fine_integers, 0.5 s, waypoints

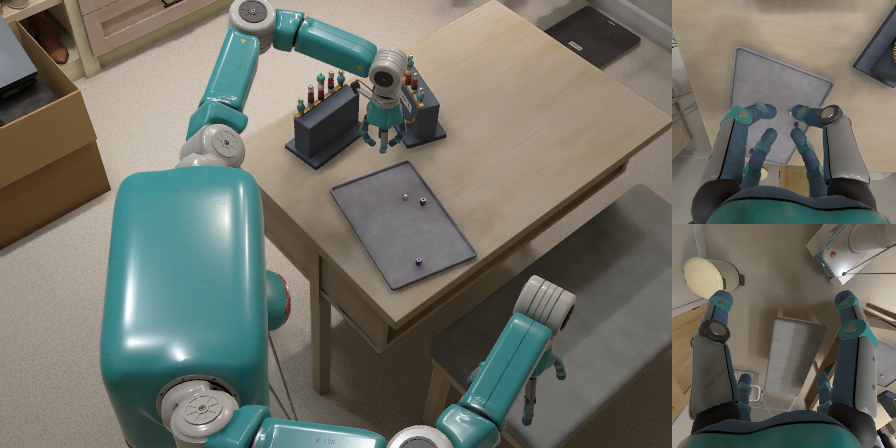R 528 -178 302, 0 0 -100, 0 100 0, 126, tips 0 -73 123, 72 0 123, 0 72 123, -72 0 123. L 395 494 159, -1 -1 -100, 8 100 -1, 27, tips 0 20 123, 20 0 124, 0 -20 123, -20 0 123. Base. Camera 173 -791 1514, 6 61 -79, 100 -8 1
52772,-17789,30156,1,-31403,-2,12610,0,-7260,12320,7239,0,12328,0,7242,12326,-7240,0,12327,39500,49407,15861,-1218,-31336,92,2748,0,2048,12319,2030,0,12357,0,-2040,12303,-2023,0,12329,0,0,0

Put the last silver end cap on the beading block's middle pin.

52770,-17789,30149,1,-31404,0,12610,0,-7253,12323,7235,0,12329,0,7235,12329,-7235,0,12329,45235,45047,6040,-1502,-31364,105,2762,0,2057,12318,2042,0,12353,0,-1965,12304,-2074,0,12336,19,3,-2
